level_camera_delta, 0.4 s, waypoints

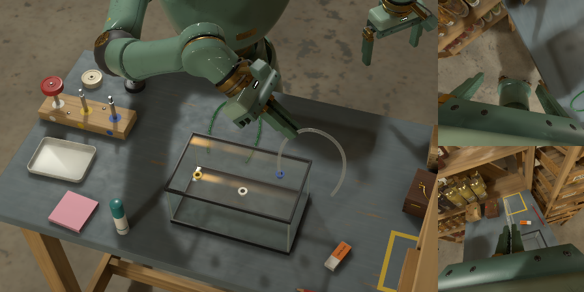R 71 980 821, 69 64 -32, -42 0 -91, 5. L 309 1121 1154, 0 100 0, -90 0 -43, 110. Camera 1245, -4 78 63, 100 6 0

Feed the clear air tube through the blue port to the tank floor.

R502538500500500500495 L500500500
